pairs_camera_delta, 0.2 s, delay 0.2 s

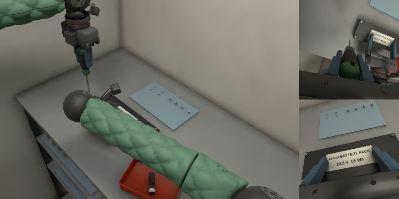R -85 49 895, 50 15 85, 71 49 -51, 100. L -206 -123 835, -4 74 67, 79 43 -43, 32. Base. Camera 698, 4 -74 -67

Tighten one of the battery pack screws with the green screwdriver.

R: position x=-1 y=+7 z=+6 rotation rx=+0.1 ry=-0.1 rz=-0.1 | L: position x=-1 y=+0 z=-2 rotation rx=+0.0 ry=+0.0 rz=+0.0 grip=-32 | base forward=+0 left=+0 turn_left=+0.0
